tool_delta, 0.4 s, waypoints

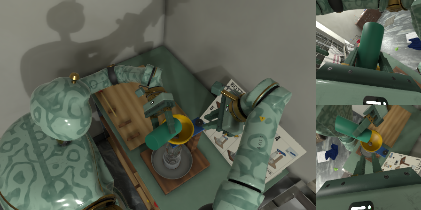R 163 574 364, -42 87 26, 26 -16 95, 20. L 40 657 372, 23 28 -93, -59 80 9, 56. Base. Camera 1845, 2 80 59, 100 -2 0

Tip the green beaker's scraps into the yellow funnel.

R500500500 L492490490511516476493 B500500500
